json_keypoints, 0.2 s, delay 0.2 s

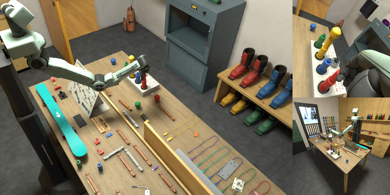R 719 -166 1093, 1 0 -100, 61 79 1, 46, tips 19 24 148, 31 89 150, 8 88 149, -13 49 80. Base. Camera -78 -1359 2298, 40 58 -71, 82 -57 0
{"arm": {"points": [717.9, -166.5, 1212.7, 698.9, -192.3, 1092.5, 739.2, -140.3, 1092.9], "thumb": [19.1, 23.7, 148.1], "index": [30.7, 88.8, 149.7], "middle": [7.8, 88.3, 149.3], "ring": [-13.3, 48.7, 79.7]}, "base": [0.0, 0.0, 0.000]}

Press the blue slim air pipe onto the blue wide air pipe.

{"arm": {"points": [652.2, -240.3, 1191.5, 628.0, -261.8, 1071.4, 677.6, -218.7, 1071.7], "thumb": [19.2, 23.5, 148.2], "index": [30.7, 88.9, 149.7], "middle": [7.7, 88.4, 149.3], "ring": [-13.2, 48.7, 79.8]}, "base": [-0.1, 0.0, 0.000]}
